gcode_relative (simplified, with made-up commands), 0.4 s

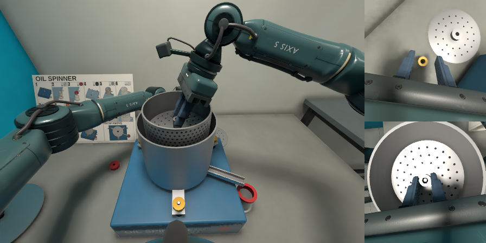R 412 -3 274, -7 40 -92, 99 17 0, 22. L 648 -31 76, 29 -51 -81, -87 -49 0, 40. Base. Head -2 38. Camera 116 -3 494, 79 -3 -62, -3 -100 0

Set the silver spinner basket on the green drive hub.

T1 G91 G1 X0.2 Y0.3 Z-41.8 A0.0 B0.0 C0.0 S10.1
